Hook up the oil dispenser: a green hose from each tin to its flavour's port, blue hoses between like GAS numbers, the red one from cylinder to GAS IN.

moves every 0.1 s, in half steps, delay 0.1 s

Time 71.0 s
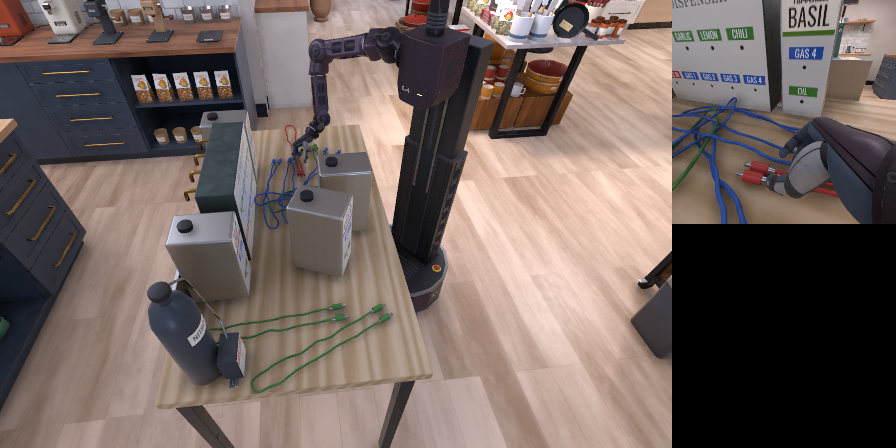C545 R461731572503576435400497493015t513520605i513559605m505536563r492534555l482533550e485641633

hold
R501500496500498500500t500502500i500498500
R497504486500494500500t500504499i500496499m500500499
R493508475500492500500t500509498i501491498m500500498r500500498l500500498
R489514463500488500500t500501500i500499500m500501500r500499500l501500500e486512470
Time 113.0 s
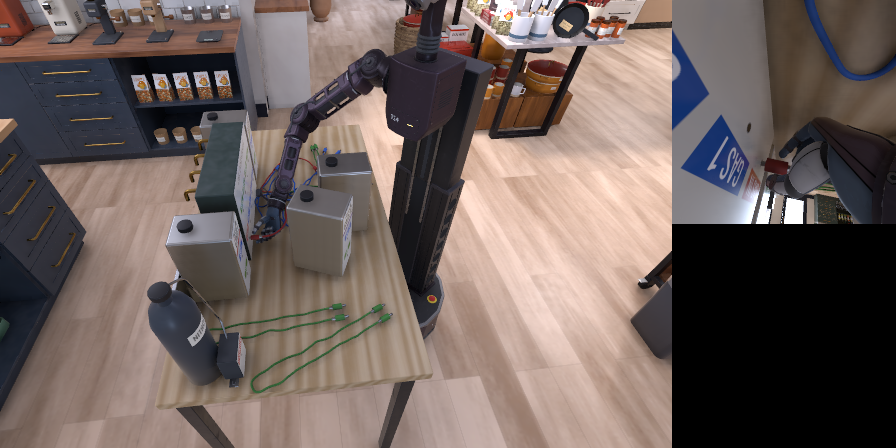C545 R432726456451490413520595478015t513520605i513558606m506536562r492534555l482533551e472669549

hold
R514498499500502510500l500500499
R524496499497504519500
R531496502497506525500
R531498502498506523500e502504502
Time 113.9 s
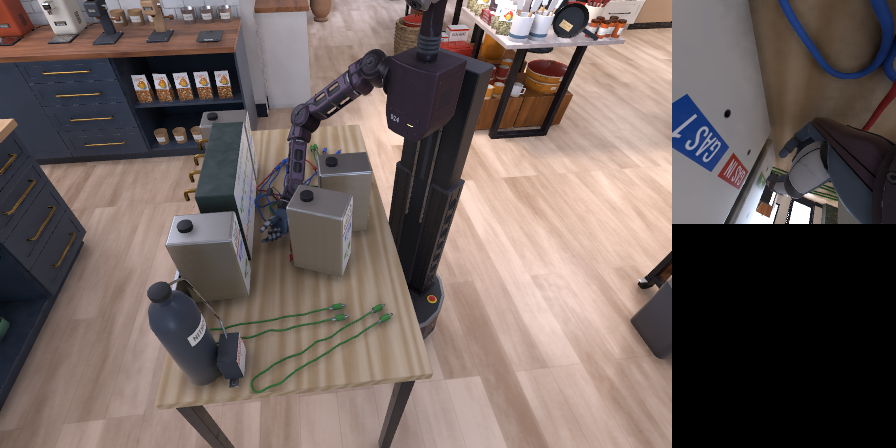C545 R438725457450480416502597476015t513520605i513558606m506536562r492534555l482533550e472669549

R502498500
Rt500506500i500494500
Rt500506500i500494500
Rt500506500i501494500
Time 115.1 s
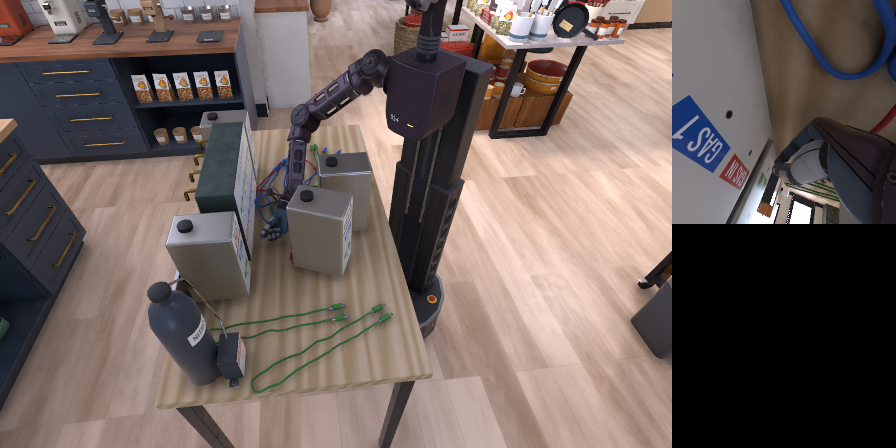C545 R437725457450480416502597476000t512536604i514543605m506536561r492534554l482533549e472669549

Rt501503499i501497499m500500497r500500498l500500498
Rr500501498l500500498
hold
R504496501t500502499i500498499r500501500
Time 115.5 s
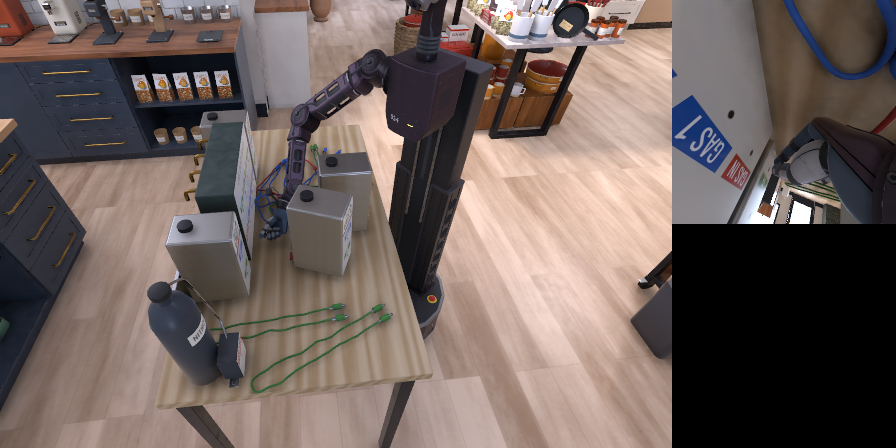C545 R437725457450480416502597476000t512535604i514544606m506536557r492534551l482533546e472669549

R505492505500498500500t500495500i499505501m500500502r500500502l500500501
R508484511502494498500t500487500i498513500m500500505r500500503
R511476516502492498500t500485500i498515500
R515470524503488495500m500500504l500500501
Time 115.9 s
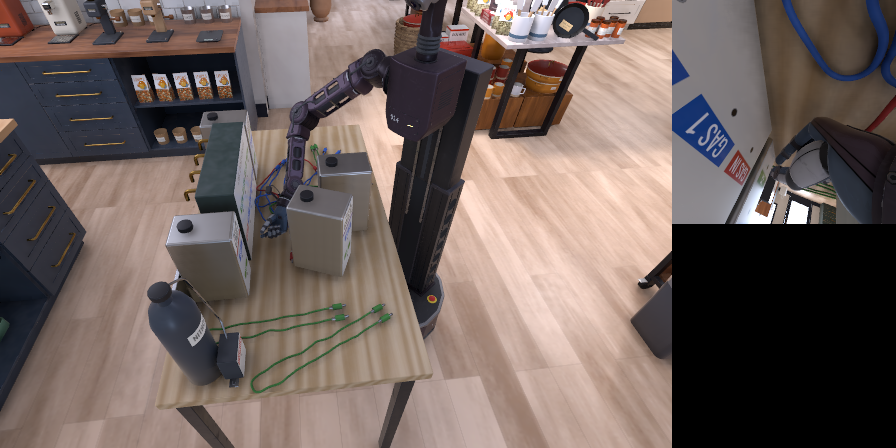C545 R438723458452481414504597476003t512528604i513551606m506536560r492534553l482533547e471668551

R518464531503484493500r500500502l500500501
R522458539505478493500i500502500l500500501
R527454544506472491500l500500501
R527454548508468490500l500500501
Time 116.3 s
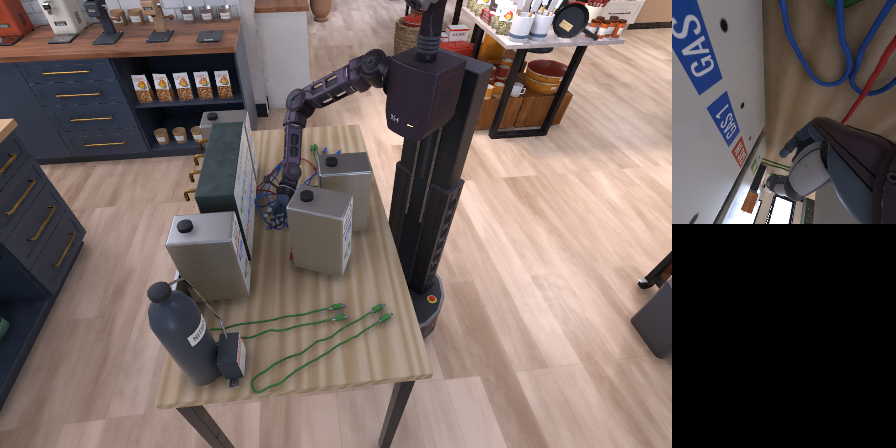C545 R442716465462486409511597480016t512519604i512559606m506536563r492534555l482533548e468660559

R527458544508470490500t500501500l500500501
R524466538509472492500
R520474531507474493500l501500501
R517480523505478495500
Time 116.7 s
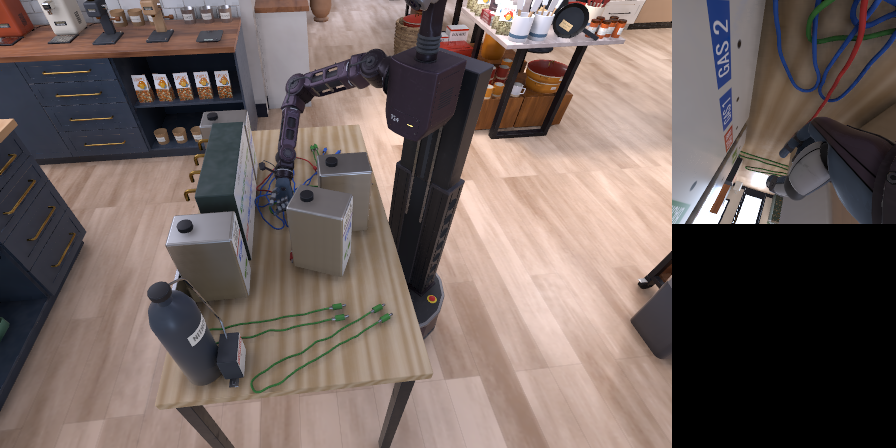C545 R447709474480494402521597489015t512520604i513559606m506536563r492534555l482533549e467652571

R513486516503484495500
R508492511504490497500
hold
hold
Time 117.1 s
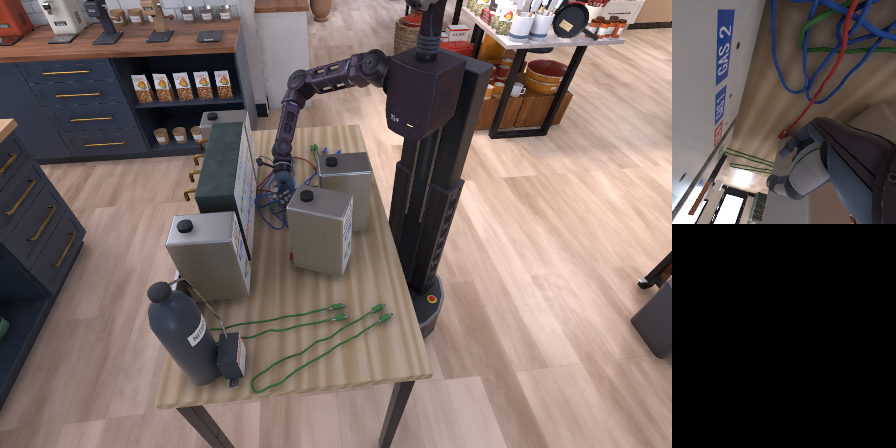C545 R449706477490497401525597494015t512520604i513559606m506536563r492534555l482533550e468650575

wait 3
R502500498
hold
R502500498
hold
hold
B497498499
B487493495
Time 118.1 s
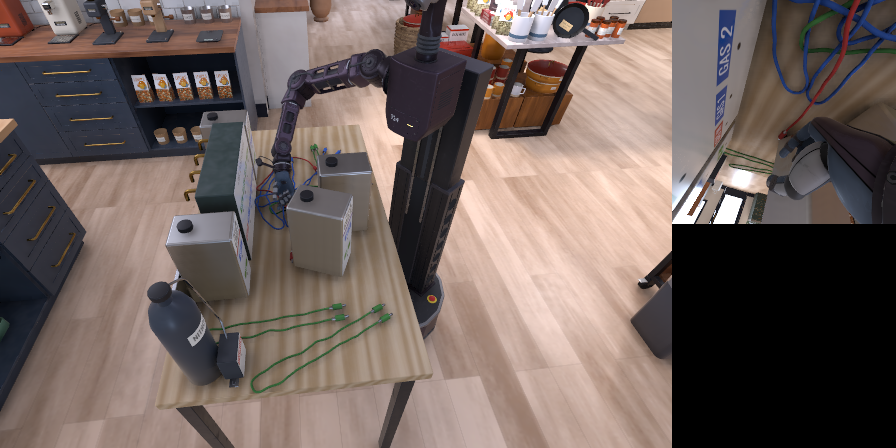C545 R449707477490497401525597494015t512520604i513559606m506536563r492534555l482533550e468650575

B474487489
B462481484
B453476481
B448473479
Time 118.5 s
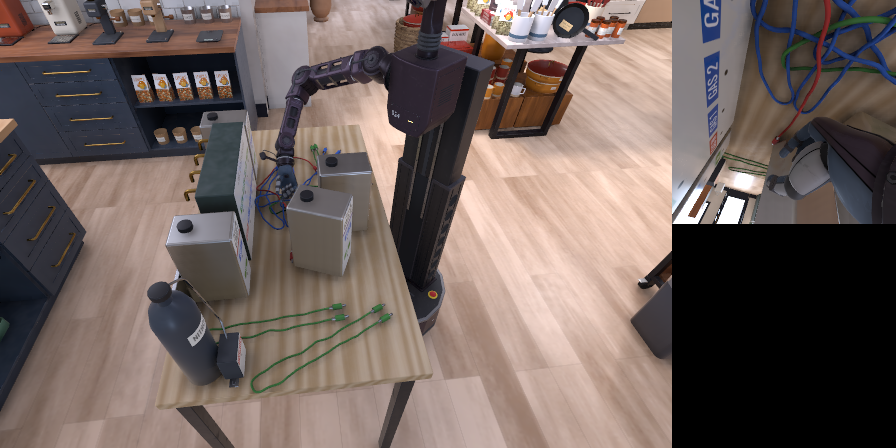C545 R451707490487497401525597494015t512520604i513559606m506536563r492534555l482533550e474650589

B448473479
B452476480
B459479483
B469484487
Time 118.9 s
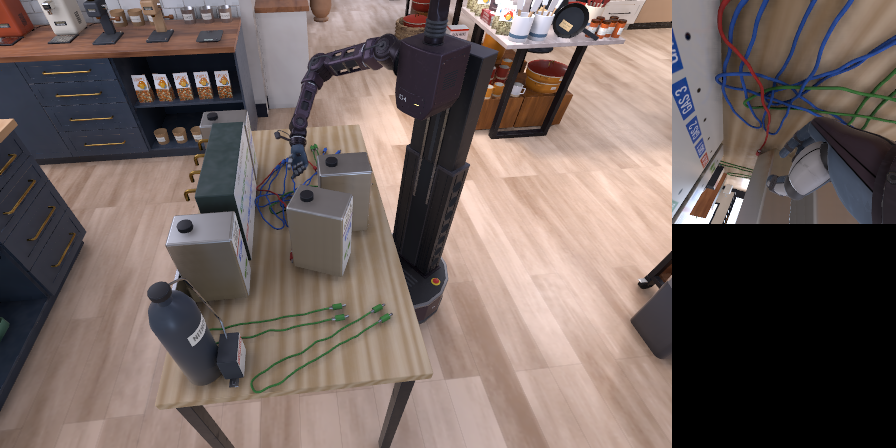C545 R458707522481496402524597492015t512520604i513559606m506536563r492534555l482533550e486650617

B482491493
hold
hold
hold
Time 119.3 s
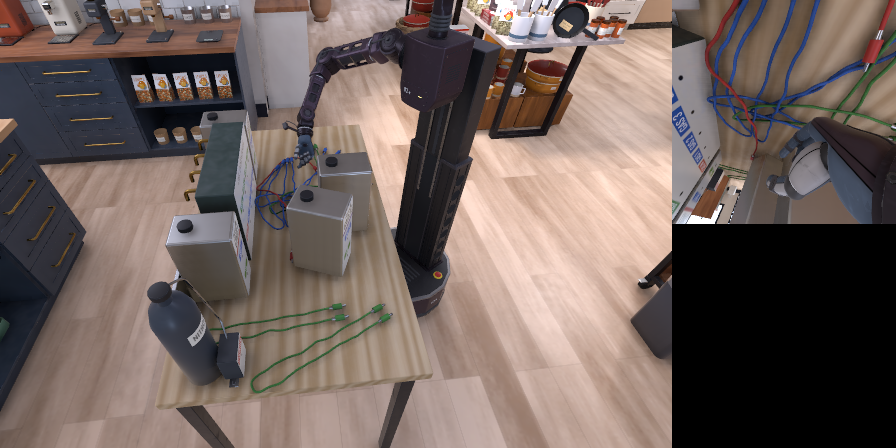C545 R462706535479496402524597491015t512520604i513559606m506536563r492534555l482533550e492650629

hold
hold
hold
hold
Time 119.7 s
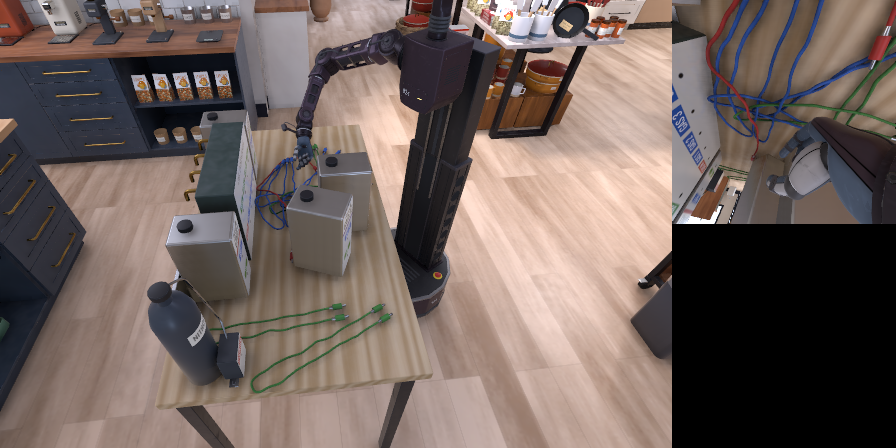C545 R462707533479497402524597492015t512520604i513559606m506536563r492534555l482533550e492650629

hold
R502490498
R502478500
R503470504501496506500
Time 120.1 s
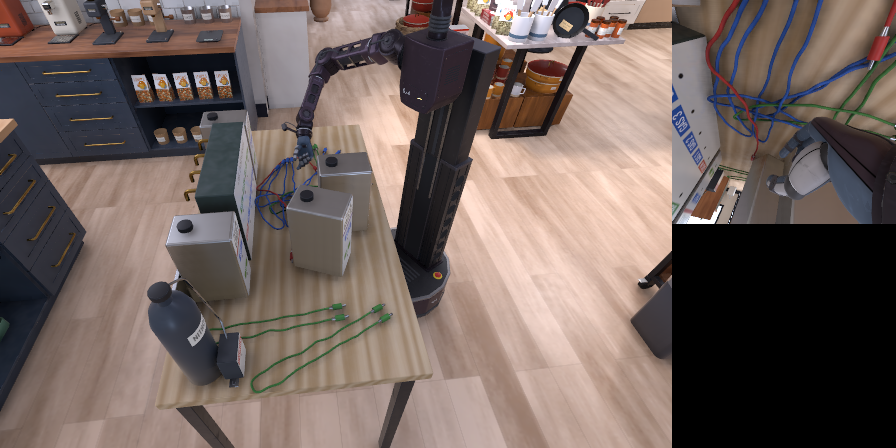C545 R462706533479497402524597492015t512520604i513559606m506536563r492534555l482533550e492650629

R505470505504492509500
R504470509505488517500
R505472513508484523500
R504474520510480531500
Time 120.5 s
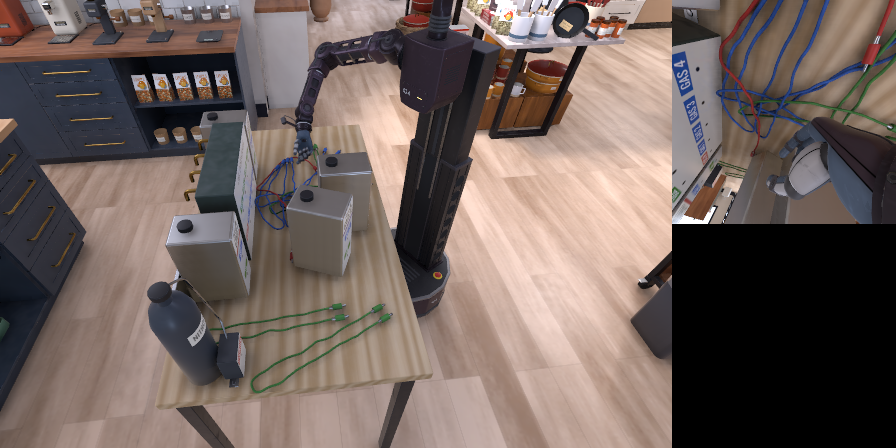C545 R462700535484498401518598495015t512520604i513559606m506536563r492534555l482533550e491645631

R507478525511474539500
R510488531511470547500
R509500537513468555500
R512510542514466561500
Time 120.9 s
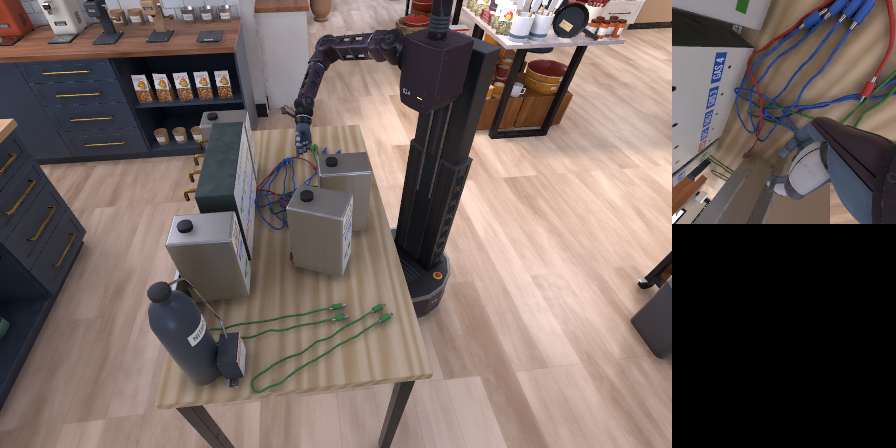C545 R463697540500503400492600503015t512520604i513559606m506536563r492534555l482533550e493639635

R513516544514464562500
R513518548514464562500
R516520550514466562500
R518520552514468562500
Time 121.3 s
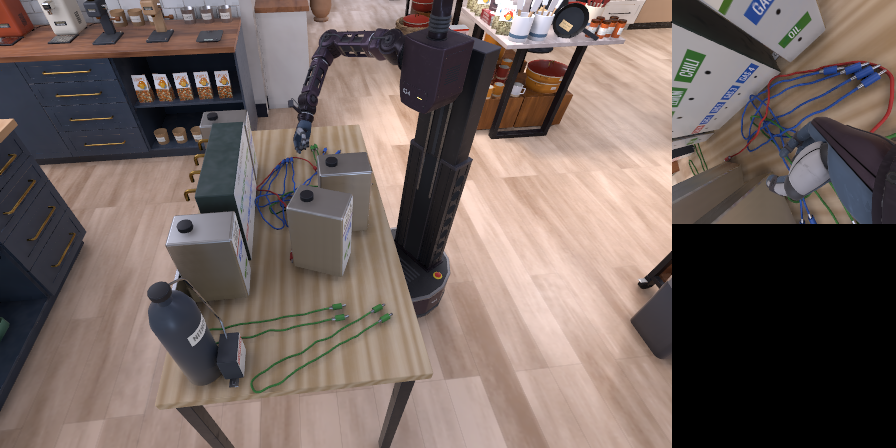C545 R466700550521517404450586505015t512520604i513559606m506536563r492534555l482533550e496636641

R518518550515468558500
R515514538513474544500
R513510524510482531500
R511508516506488523500
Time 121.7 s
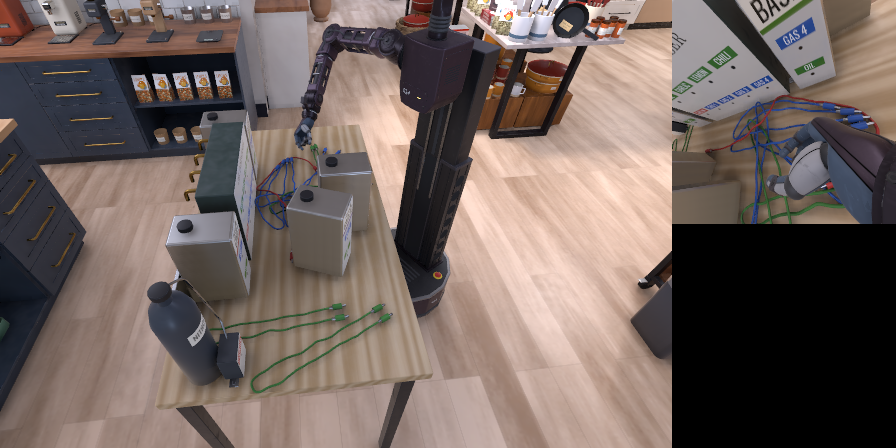C545 R469704561530537412420560497015t512520604i513559606m506536563r492534555l482533550e499633645

R509506515508490523500
R509506515508490523500e528518521
R511508516509490525500e520512519
R514512522512486528500e522508520
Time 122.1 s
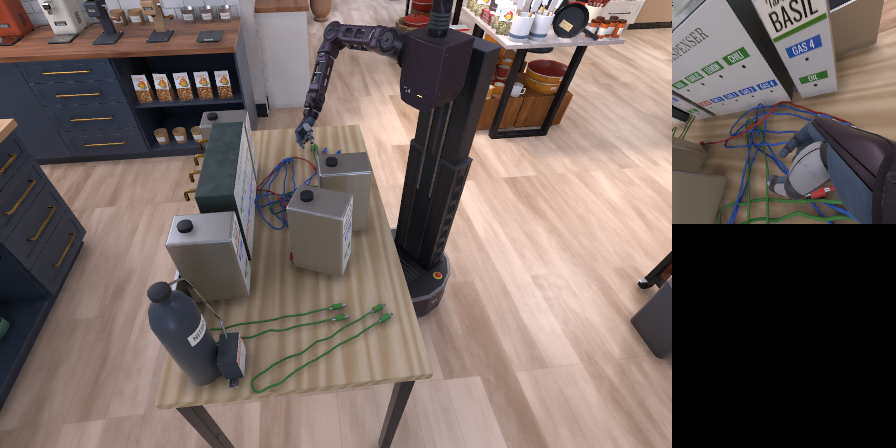C545 R470706565532545417412547492015t512520604i513559606m506536563r492534555l482533550e501631646

R514508528515482536500
R516516530516480540500
R514524528514478540500e512506512
R512534530514476540500e539538525
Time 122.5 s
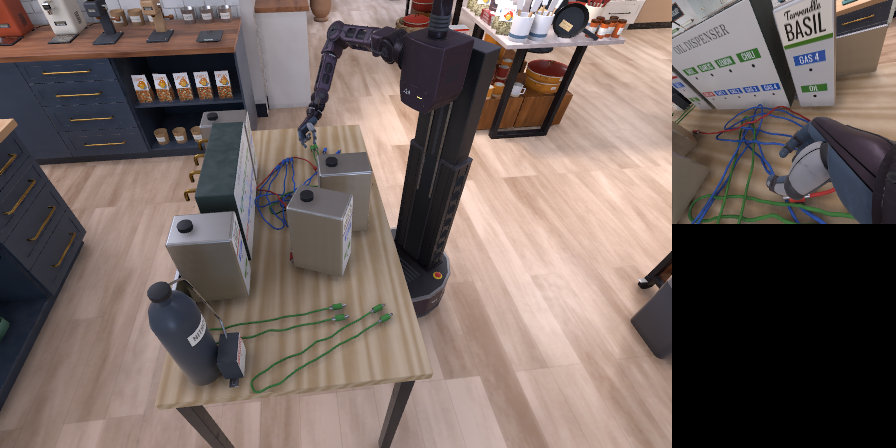C545 R472709571529558424405528485015t512520604i513559606m506536563r492534555l482533550e504631649

R514548530515478538500e592596543
R512554528513482534500e568578524
R510554522509488525500e533554504
R506552509505490517500e534556498
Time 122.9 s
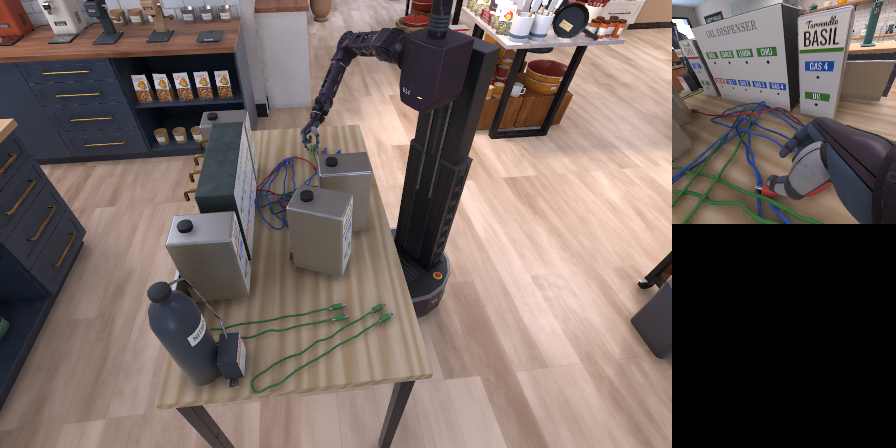C545 R474718577523572435404505472015t512520604i513559606m506536563r492534555l482533550e516643654

R503552504504494509500e535560493
R502554502503496507500e528558488
R504552501
R502534500
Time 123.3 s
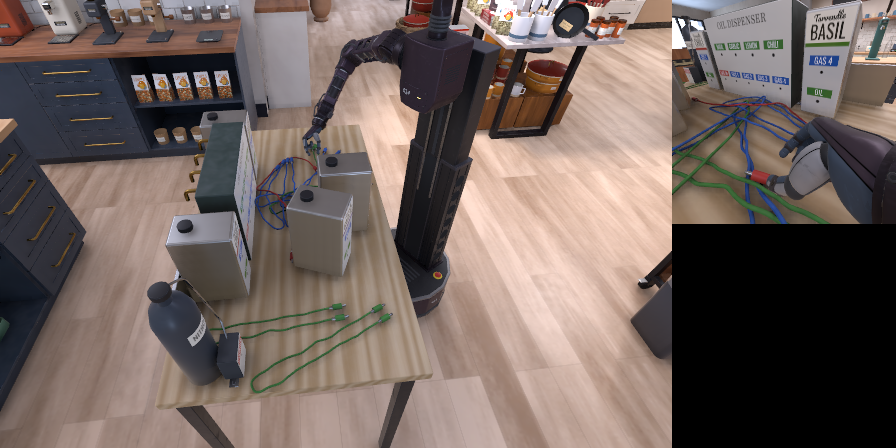C545 R475728579520575437405498468015t512520604i513559606m506536563r492534555l482533550e520653653

R500512498
hold
hold
R502500500
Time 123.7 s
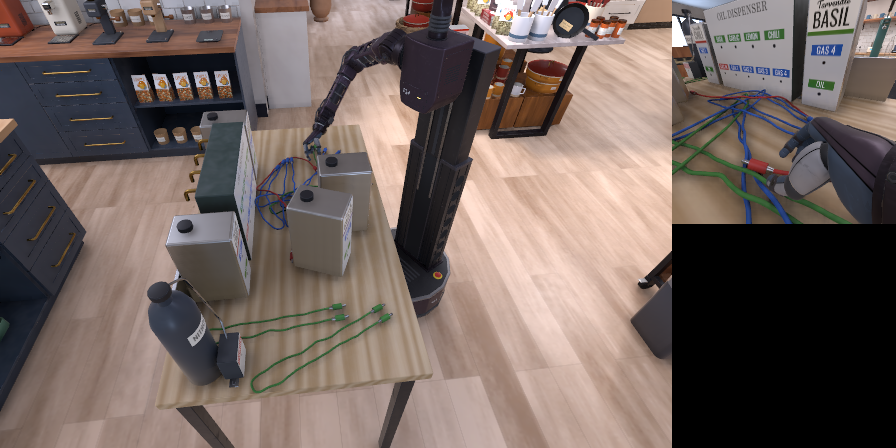C545 R475732579520575437406497467015t512520604i513559606m506536563r492534555l482533550e521656651

hold
R497504493498496500500t500502500i500497500
R490512480496490499500t501511498i501488497m500500498r500500499l500500499
R485518474493486497500t501504499i501495499m499500500r500499500l500499500
R486524478493488497500t500499500i500501500
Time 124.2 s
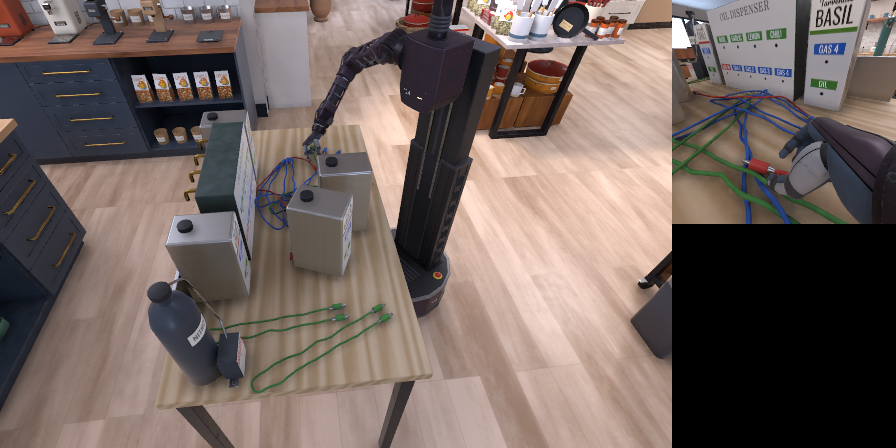C545 R474733577522574437407497464011t512523604i513556605m506536562r492534555l482533550e519657649

R491524487496492499500m500500501r500500501l500500501
R499524494
R504518497500498500500t500499501
R506510499
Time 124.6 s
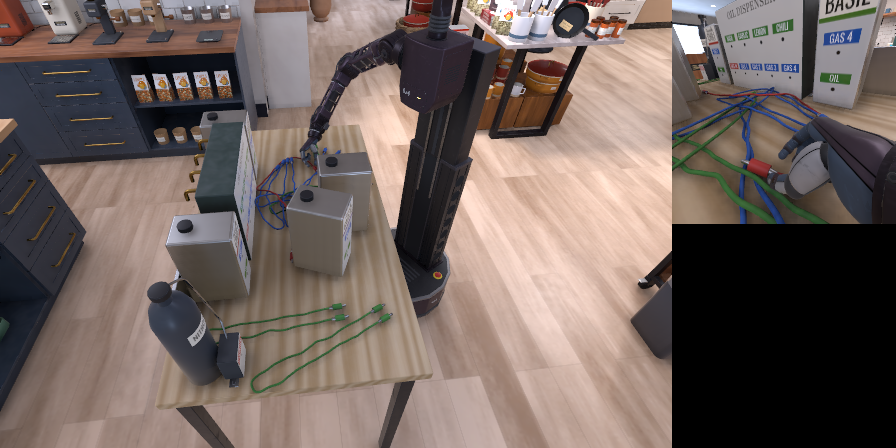C545 R472738575527572436409497459012t512522604i513556605m505536562r492534556l482533550e515661645

R508504498
R511502494
R512502488
R511500484
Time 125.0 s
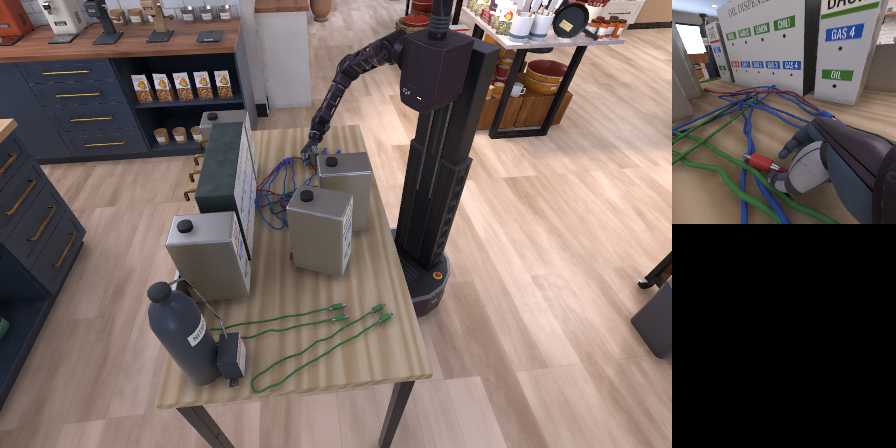C545 R474739574527572436409497458011t513523604i513557605m505536562r492534556l482533550e516662644

R511500482t500498500
R507502484
R506500487
R502500491
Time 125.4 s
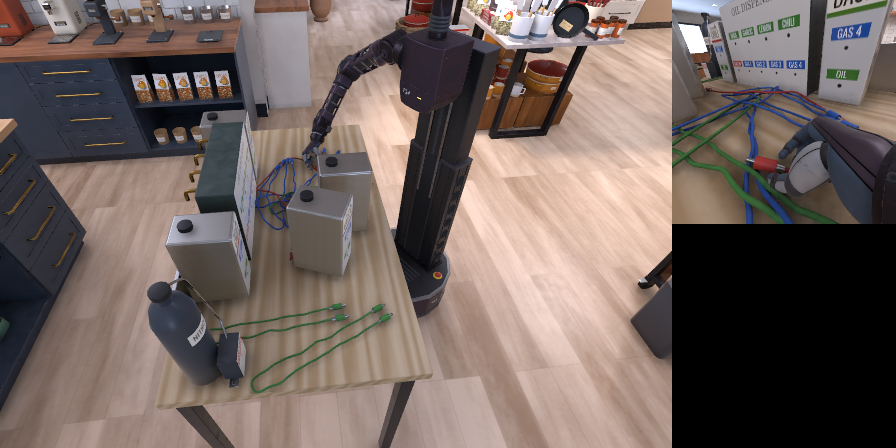C545 R475740572527572436409497458012t512522604i513557605m505536562r492534556l482533550e516663644

hold
hold
hold
R504500499
